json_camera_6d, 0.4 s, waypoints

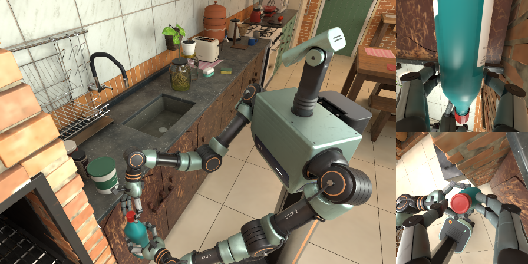R -257 322 929, -9 98 20, -68 -21 71, 50, tips 0 -35 146, 12 33 147, -12 33 146. L -252 415 990, -73 -31 61, -68 42 -61, 64, tips 0 44 145, 12 -38 147, -12 -37 147. Camera 1025, 1 -79 -61
{"right": {"position": [-0.257, 0.322, 0.929], "rotation": [-0.730, 0.067, -0.681, -0.677, -0.208, 0.706], "gripper": 0.050, "thumb": [0.000, -0.035, 0.146], "index": [0.012, 0.033, 0.147], "middle": [-0.012, 0.033, 0.146]}, "left": {"position": [-0.252, 0.415, 0.990], "rotation": [0.065, 0.854, 0.516, -0.678, 0.418, -0.605], "gripper": 0.064, "thumb": [0.000, 0.044, 0.145], "index": [0.012, -0.038, 0.147], "middle": [-0.012, -0.037, 0.147]}}

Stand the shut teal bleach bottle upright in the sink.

{"right": {"position": [-0.257, 0.320, 0.930], "rotation": [-0.344, -0.009, -0.939, -0.922, -0.184, 0.340], "gripper": 0.052, "thumb": [0.000, -0.035, 0.146], "index": [0.012, 0.034, 0.147], "middle": [-0.012, 0.032, 0.147]}, "left": {"position": [-0.251, 0.414, 0.989], "rotation": [0.065, 0.855, 0.515, -0.677, 0.417, -0.607], "gripper": 0.049, "thumb": [0.000, 0.019, 0.141], "index": [0.012, -0.019, 0.144], "middle": [-0.012, -0.018, 0.144]}}
